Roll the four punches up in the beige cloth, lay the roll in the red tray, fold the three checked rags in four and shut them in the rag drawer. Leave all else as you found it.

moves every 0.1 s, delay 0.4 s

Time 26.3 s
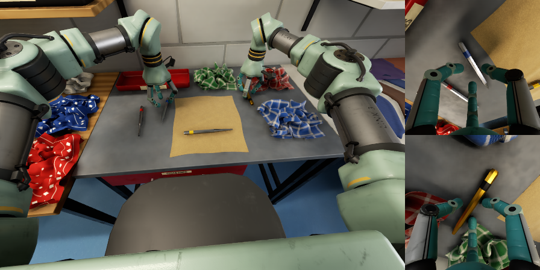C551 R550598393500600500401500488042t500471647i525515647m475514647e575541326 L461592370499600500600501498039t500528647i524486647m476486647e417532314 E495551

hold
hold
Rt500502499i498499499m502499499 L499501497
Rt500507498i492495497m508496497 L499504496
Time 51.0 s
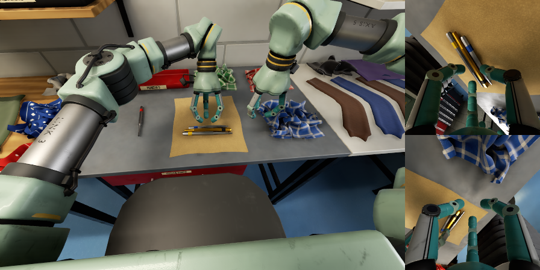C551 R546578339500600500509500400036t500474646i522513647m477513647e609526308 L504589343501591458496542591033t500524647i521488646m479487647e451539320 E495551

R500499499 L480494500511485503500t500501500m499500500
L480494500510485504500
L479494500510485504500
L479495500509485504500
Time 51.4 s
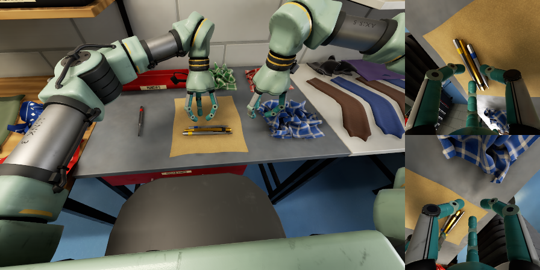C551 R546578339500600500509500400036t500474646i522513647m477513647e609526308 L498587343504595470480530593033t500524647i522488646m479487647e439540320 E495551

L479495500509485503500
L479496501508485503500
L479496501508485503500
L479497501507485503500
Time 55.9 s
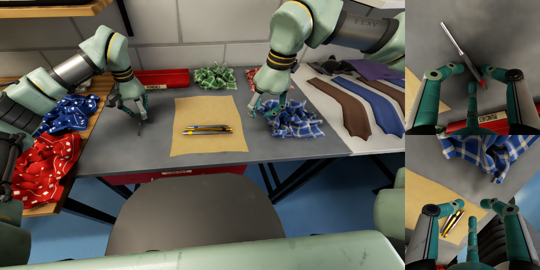C551 R546578339500600500509500400036t500474646i522513647m477513647e609525307 L440597356500600500402500482038t500527647i523487647m476486647e395553304 E495551

hold
hold
hold
hold
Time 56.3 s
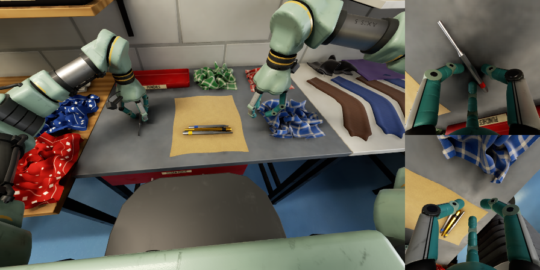C551 R546578339500600500509500400036t500474646i522513647m477513647e609525307 L440599356500600500402500482038t500527647i523487647m476486647e395554304 E495551

Lt500499500i498501500m502501500
Lt500494498i493504497m507504497
Lt500489496i487507494m513507494
Lt500487495i484509493m516509493
Lm512507495
Lt500496499i496503499m505503499
Lt500500502i503499503m497499503
Lt500501502i504499503
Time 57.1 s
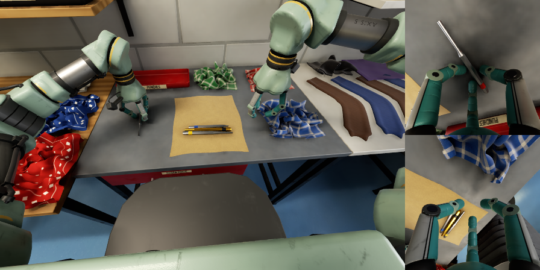C551 R546578339500600500509500400036t500474646i522513647m477513647e609525308 L440599356500600500402500482020t500519644i515492643m485491643e395554304 E495551

Lt500499501i503500502m497500502
Lt500498500i500501501m500501501
Lt500497499i499501500m501501500
hold
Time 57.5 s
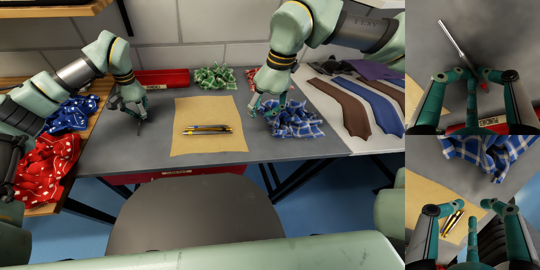C551 R546578339500600500509500400036t500474646i522513647m477513647e609525307 L440599356500600500402500482011t500517644i510493643m490493643e395554304 E495551

Lt500497499i498501499m502501499
hold
hold
hold
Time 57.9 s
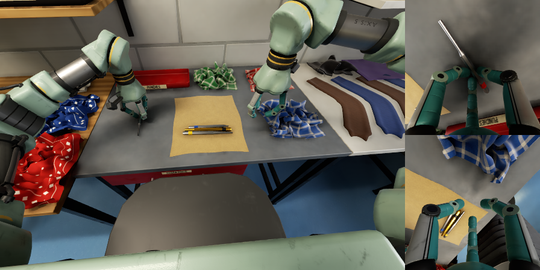C551 R546578339500600500509500400036t500474646i522513647m477513647e609525308 L440599356500600500402500482013t500517645i511493644m489493644e395554304 E495551

L500499499
L500497499
L500495499
L500493499t500497499
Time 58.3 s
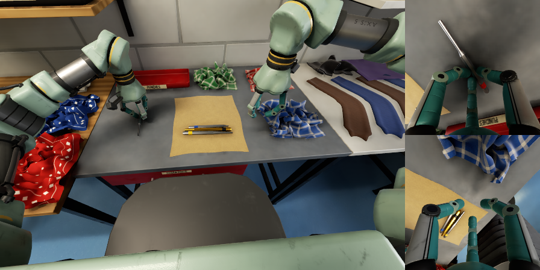C551 R546578339500600500509500400036t500474646i522513647m477513647e609525308 L440599356500600500402500482012t500517645i510493644m490493644e395554304 E495551

L500490499
L500488499i499502500
L503487497t500498500m501502500
L507485496t500498499i498502499m502502499
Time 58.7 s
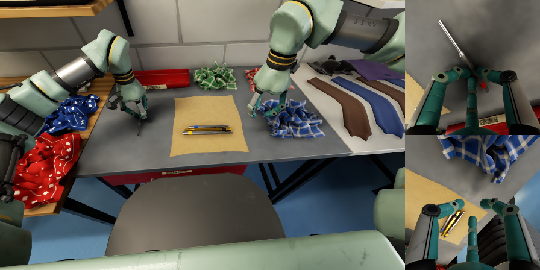C551 R546578339500600500509500400036t500474646i522513647m477513647e609525308 L440598356500600500402500482011t500516645i510493644m490493644e395553304 E495551

L512482494t500502502i503499503m497499503e505485504
L510485494t500500502i501499503m498499503
Lm499499503
Lt500497501i497501501m502501501
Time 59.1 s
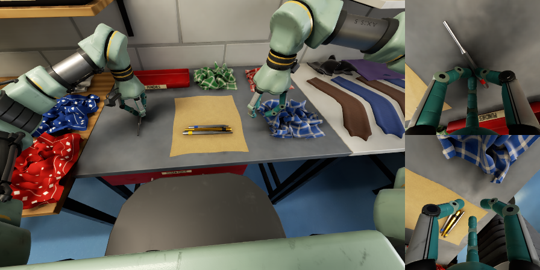C551 R546578339500600500509500400036t500474646i522513647m477513647e609525307 L441594356500600500402500482006t500513644i509495643m491495643e395551304 E495551

Lt500496500i496502500m503502500
Lt500496500i496503500m504502500
Lt500495500i496503500m504502500
Lt500496500i496503500m504502500
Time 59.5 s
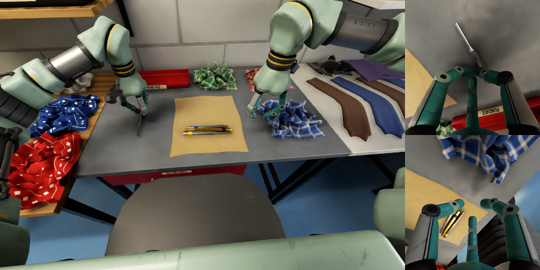C551 R546578339500600500509500400036t500474646i522513647m477513647e609526308 L443591354500600500402500482009t500513646i510494647m489494646e396548305 E495551

Lt500497500i497502500m503502500
Lt500510504i508495504m492495504
Lt500535508i528484507m476486507
Lt500555504i553470502m450471503
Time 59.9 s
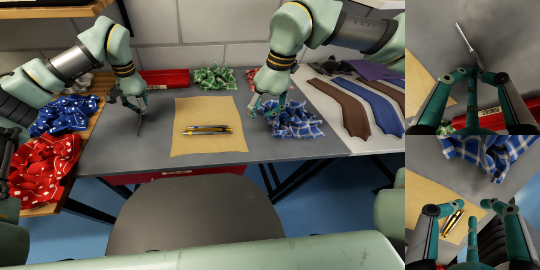C551 R546578339500600500509500400036t500474646i522513647m477513647e609526308 L443591354500600500402500482001t500508647i507496647m493496647e396548305 E495551

Lt500557497i554469496m449470498
Lt500540492m462478494
Lt500519494i521488493m477487493
Lt500508497
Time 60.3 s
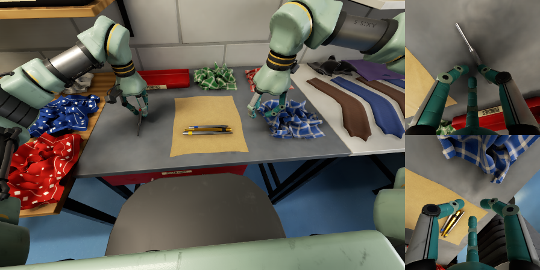C551 R546578339500600500509500400036t500474646i522513647m477513647e609526308 L443591354500600500402500482057t500540655i531482655m471483654e396548305 E495551

Lt500502499
Lt500503499
hold
hold
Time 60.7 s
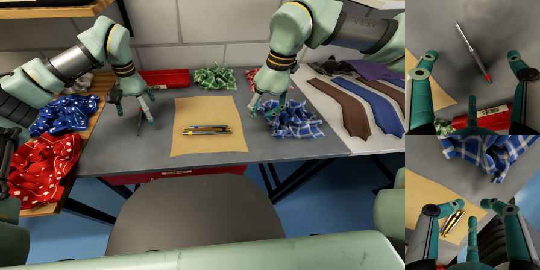C551 R546578339500600500509500400036t500474646i522513647m477513647e609526308 L443591354500600500402500482142t500579647i569460647m431460648e396548305 E495551

L499499499t500498500i498501500m502501500
Lt500494500i496502500m503502500
L499500499i496502500m504502500
L499500500t500498501i498501501m501501501
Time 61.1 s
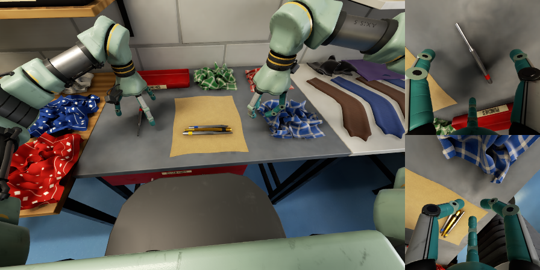C551 R546578339500600500509500400036t500474646i522513647m477513647e609526308 L443591354500600500402500482142t500580646i570460647m430460647e396548305 E495551

L499500500t500494502i492504503m508504503
L498500500t500497500i496502500m503502499
Li498501499m501501499
L498500499t500499499i500500498m502501498
Lt500498500i498501499m502501499
L499500499t500493500m506503500
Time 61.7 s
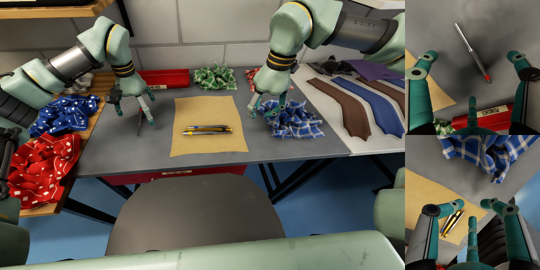C551 R546578339500600500509500400036t500474646i522513647m477513647e609526308 L443591355500600500402500482132t500574648i564463648m436463649e396548305 E495551

L499500499t500496500i496502500m503502500
L499500500t500493500i496502500m503502500
L499500500t500499500i496502500m503502500
L499500500t500495500i496502500m503502500
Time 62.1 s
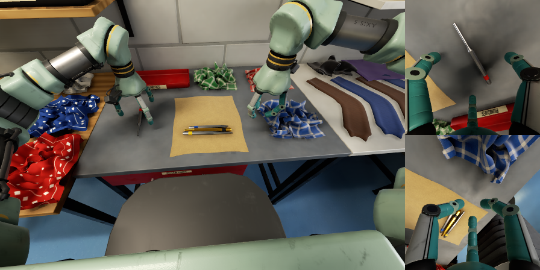C551 R546578339500600500509500400036t500474646i522513647m477513647e609526308 L442592355500600500402500482126t500571647i561465647m439465647e395548305 E495551

L499500499t500494500i496502500m504502500
L498500499i496503500m507504500
Lt500494500i496503500m504502500
Li496503500m504502500
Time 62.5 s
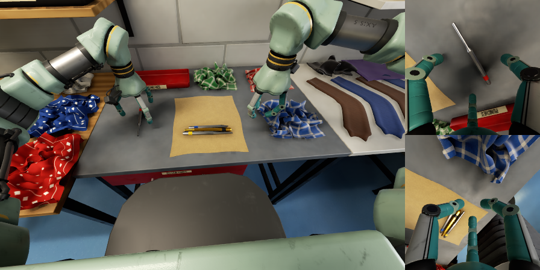C551 R546578339500600500509500400036t500474646i522513647m477513647e609526308 L442592355500600500402500482115t500565647i557467647m443467647e395549305 E495551

L499500500t500494500i496502500m504502500
Lt500493500i496502500m507504500
L499500500i496502500m504502500
L499500499t500497500i496502500m504502500
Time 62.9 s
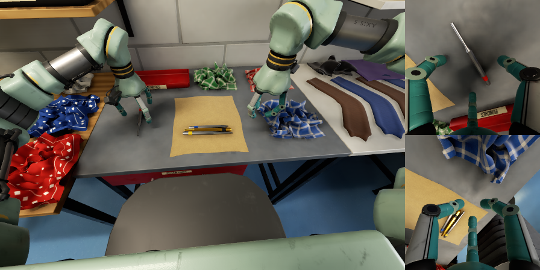C551 R546578339500600500509500400036t500474646i522513647m477513647e609526308 L442593355500600500402500482102t500558647i552470647m448470647e395549305 E495551

Lt500496500i496502500m504502500
L498500499t500497500i493504500
Lt500496500i496503500m504503500
Lt500495500i496503500m504503500
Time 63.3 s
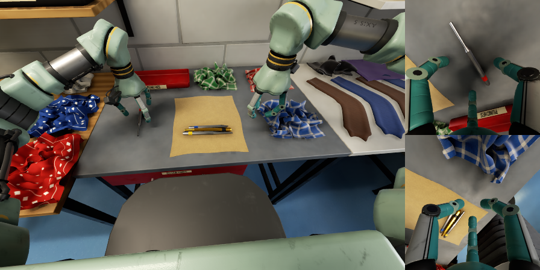C551 R546578339500600500509500400036t500474646i522513647m477513647e609526308 L441593355500600500402500482090t500551647i548472647m454473647e395549305 E495551

L499500500t500495498i496503500m504503500
Lt500495496i496502499m504502498
L498500500t500495495i496502498m505502497
Lt500495495i496502496m504502496
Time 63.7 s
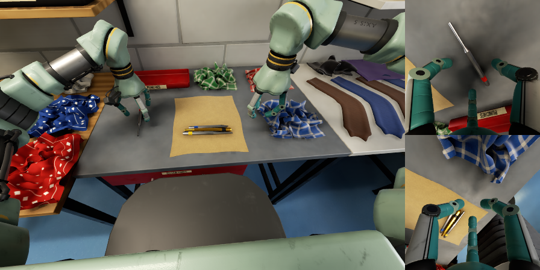C551 R546578339500600500509500400036t500474646i522513647m477513647e609526308 L441593355500600500402500482080t500547647i542476647m458476647e395549304 E495551

Lt500495494i495503494m505503494
L499500499t500495494i496502494m504503494
L499500499i496502494m504502494
L499500499i496502494m504502494
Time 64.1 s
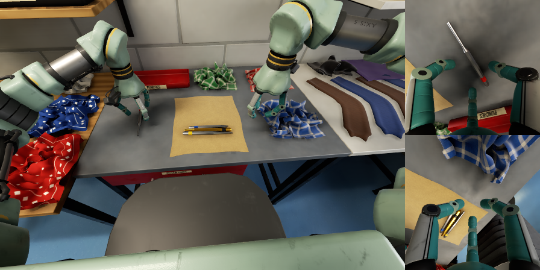C551 R546578339500600500509500400036t500474646i522513647m477513647e609526308 L441594356500600500402500482068t500540643i537479645m463479645e395549304 E495551

L499500500i496502494m504502494
L498500500t500497497i496502496m504502496
Lt500493497i496502498m504502498
Lt500491497i496503499m504502499
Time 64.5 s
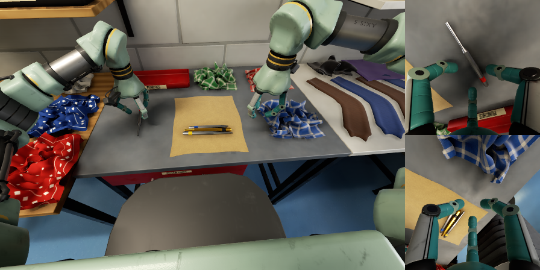C551 R546578339500600500509500400036t500474646i522513647m477513647e609526308 L440594356500600500402500482055t500534636i532482638m469482637e394550304 E495551

L499499499t500493499m504503500
L499500499t500501500i495503500m504503500
Lt500499500i496502500m503502500
Lt500497499i498501499m502501499
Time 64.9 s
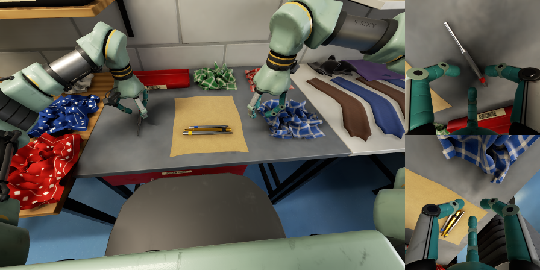C551 R546578339500600500509500400036t500474646i522513647m477513647e609526308 L440594356500600500402500482044t500529633i527484633m474485633e394550304 E495551

Lt500493498i496502497m504502497
Lt500500499i498501499m502501499
Lt500499499i494503498m505503498
Lt500502502i501499502m499499502
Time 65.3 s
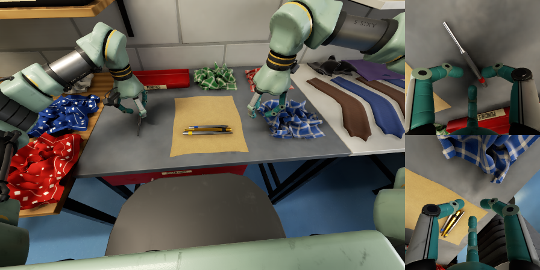C551 R546578339500600500509500400036t500474646i522513647m477513647e609526308 L440595356500600500402500482035t500526633i522487633m478487633e394550304 E495551

L500500499t500502502i502499502m497499502
L500502499t500502501
L501504499t500502500i503499501m497499501
L501505499i502499500m499499500
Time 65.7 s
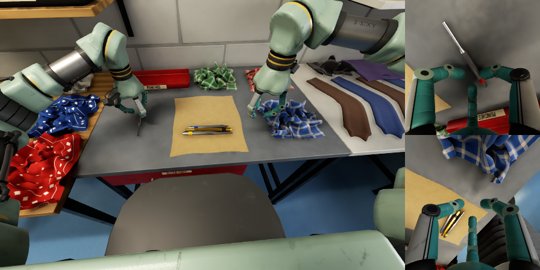C551 R546578339500600500509500400036t500474646i522513647m477513647e609526308 L440595356500600500402500482027t500523631i518489631m482489631e394550304 E495551

L501506499
L501506499t500501500i501499500m499499500
L500506499
L500506499
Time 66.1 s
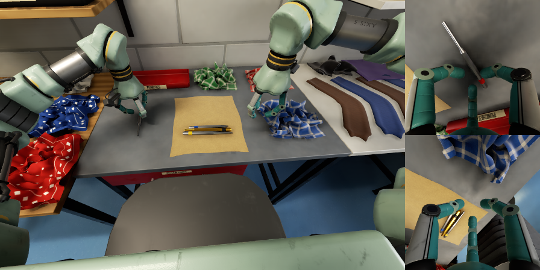C551 R546578339500600500509500400036t500474646i522513647m477513647e609526308 L440596356500600500402500482034t500525633i521488633m478488633e394551304 E495551

L500506499
L500505499
L500505499
L500504499
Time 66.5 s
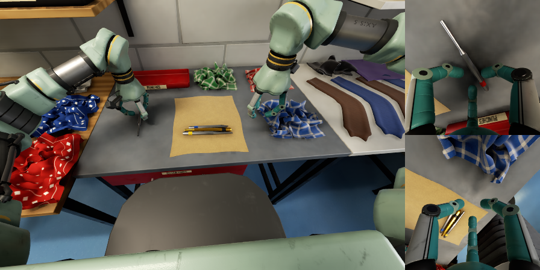C551 R546578339500600500509500400036t500474646i522513647m477513647e609526308 L440598356500600500402500482036t500526633i523487633m477487633e394552304 E495551

L500504499
L500504499
L500504499
L500503499
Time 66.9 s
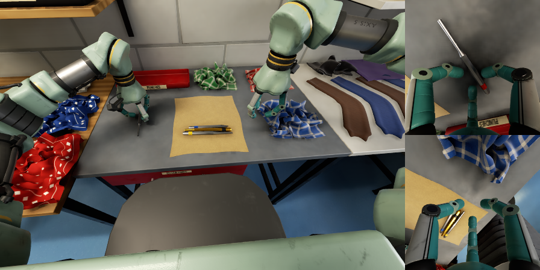C551 R546578339500600500509500400036t500474646i522513647m477513647e609526308 L440600356500600500402500482036t500526633i523487633m477487633e394554304 E495551

L500503499
L500502499
L500502499
L500502499500499500500
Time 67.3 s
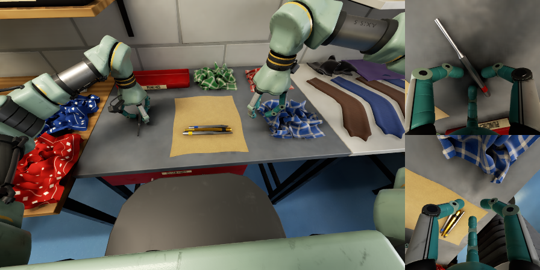C551 R546578339500600500509500400036t500474646i522513647m477513647e609526308 L440602356500600500402500482036t500526633i523487633m477487633e394555304 E495551

hold
L500499499500500500500
hold
Li501499500
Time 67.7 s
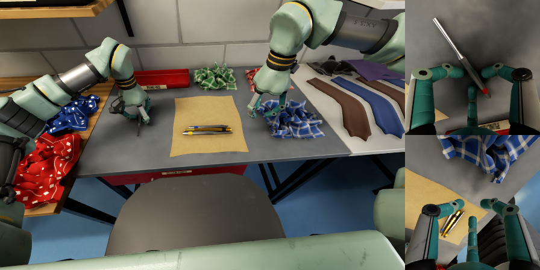C551 R546578339500600500509500400036t500474646i522513647m477513647e609526308 L440603356500600500402500482036t500526633i523487632m477487632e394555304 E495551

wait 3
Lt500495500i496502500m504502500
hold
L500500499m504502500
Lt500497500i496502500m504502500
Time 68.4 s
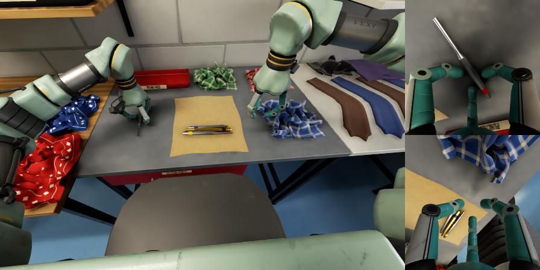C551 R546578339500600500509500400036t500474646i522513647m477513647e609526308 L440603356500600500402500482037t500526632i523487632m477487632e394555304 E495551

L500501499i496502500m504502500
Lt500497500i496502500m504502500
Lt500497500i496502500m504502500
Lt500501501i496502501m504502501
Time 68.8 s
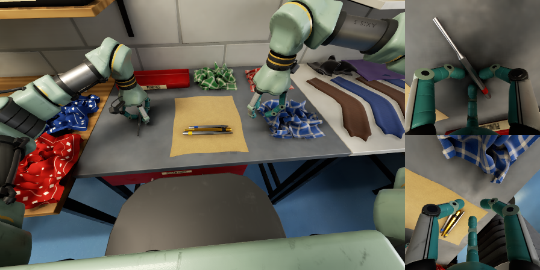C551 R546578339500600500509500400036t500474646i522513647m477513647e609526308 L440603356500600500402500482027t500521632i519489632m481489632e394555304 E495551

L500500499i496502501m504502501
Li496502500m504503500
Lt500502500i496503500m504503500
Li496503500m504503500
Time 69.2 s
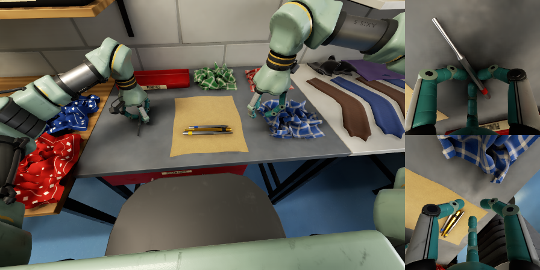C551 R546578339500600500509500400036t500474646i522513647m477513647e609526308 L440603356500600500402500482019t500519632i515491632m486492632e394555304 E495551

Li496503500m499500500
Li496503500m499499500
Li496503500m498499500
Li496503500
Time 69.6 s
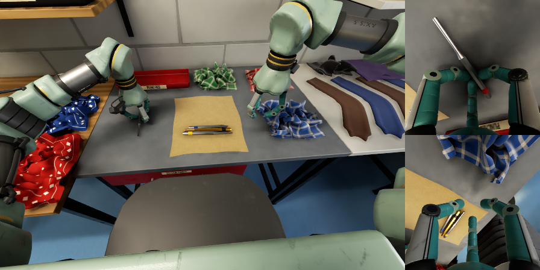C551 R546578339500600500509500400036t500474646i522513647m477513647e609526308 L440603356500600500402500482013t500521632i510494632m490494632e394555304 E495551

Lt500498500i500501500m501501500
Lt500495499i497502498m504502498
Lt500493497i495504495m507504495
Lt500493497i493505494m507504495
hold
Lt500493497i493506495m505504497
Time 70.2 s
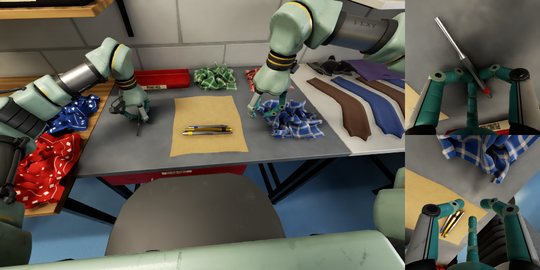C551 R546578339500600500509500400036t500474646i522513647m477513647e609526308 L440603356500600500402500482011t500521632i506496633m490494632e394555304 E495551

hold
hold
hold
hold
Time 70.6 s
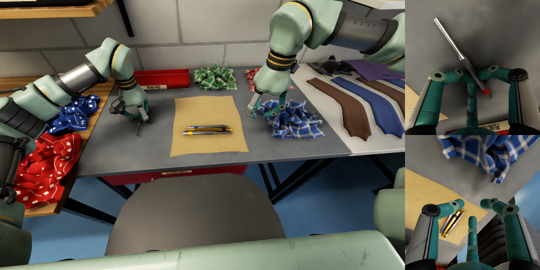C551 R546578339500600500509500400036t500474646i522513647m477513647e609526308 L440603356500600500402500482007t500519632i505496631m493495630e394555304 E495551

L500497499
L500493499
L500489499
L500486499
L500485499
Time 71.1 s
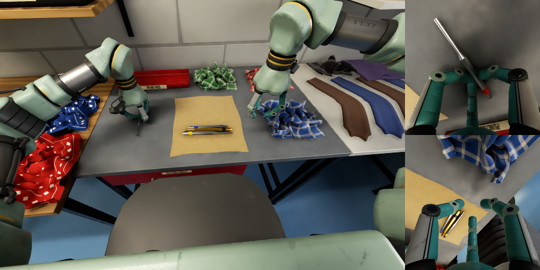C551 R546578339500600500509500400036t500474646i522513647m477513647e609526308 L440603356500600500402500482007t500519632i505496632m493495631e394555304 E495551

L500485499
L501486499
L503485498500502500500
L506485496500504500500
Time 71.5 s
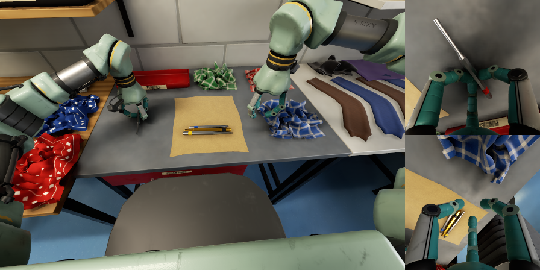C551 R546578339500600500509500400036t500474646i522513647m477513647e609525307 L440600356500600500402500482007t500519632i505496632m493495631e394553304 E495551

L509485494500507500500
L512485493500509500500
L513485493500509500500
L510489495500507500500
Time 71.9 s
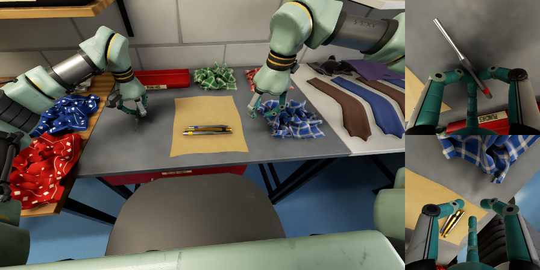C551 R546578339500600500509500400036t500474646i522513647m477513647e609525307 L441595356500600500401500484007t500519632i505496632m493495631e395550304 E495551

L505493497
hold
hold
hold
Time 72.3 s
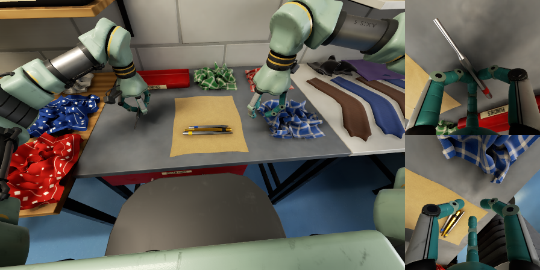C551 R547578339500600500509500400036t500474646i522513647m477513647e609525307 L445591354500600500400500493007t500519632i505496632m493495631e396547305 E495551

L509497496500505499500
L518495493500511499500
L525494491500515500500
L527494491500517500500
L527495491500517500500
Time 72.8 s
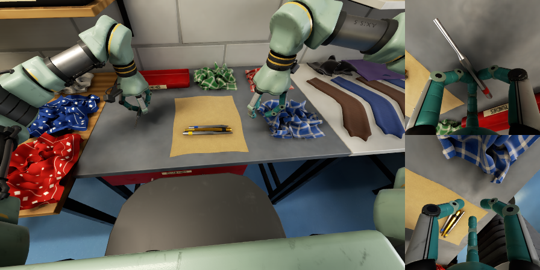C551 R546578339500600500509500400036t500474646i522513647m477513647e609526307 L445591354500600500400500495007t500519632i505496632m493495631e396547305 E495551

L527495491500517500500
L527495491500517500500
L526495491501517500500
L526496491500517500500
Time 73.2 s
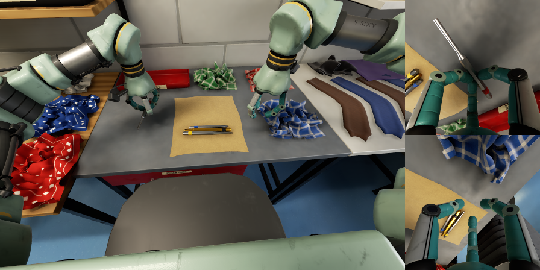C551 R546578339500600500509500400036t500474646i522513647m477513647e609526308 L454589351500600500401500513007t500519632i505496632m493495631e400545308 E495551

L525497491500517500500
L525497491500516500500
L525497492500516499500
L525497491500516499500
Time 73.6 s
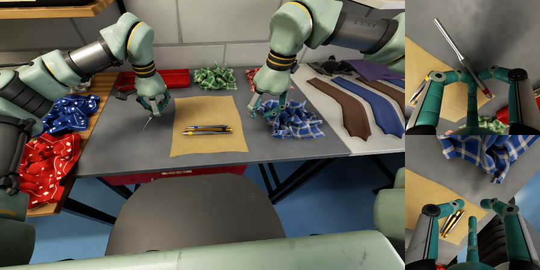C551 R546578339500600500509500400036t500474646i522513647m477513647e609526307 L463588348500600500405500532007t500519632i505496632m493495631e405544310 E495551

L524498491500516499500
L523498491500516500500
L523498492500516500500
L523498492500516500500
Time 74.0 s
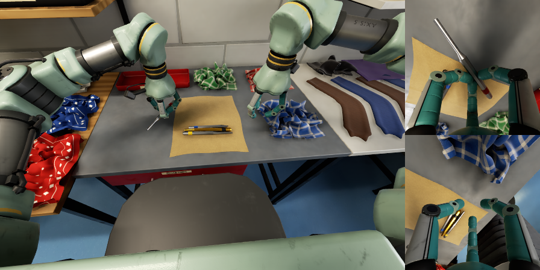C551 R546578339500600500509500400036t500474646i522513647m477513647e609525307 L471588346500600500413501549007t500519632i505496632m493495631e410543313 E495551

L522499492500516500500
L522499491500516500500
L522500491501516500500
L522500492501515499500
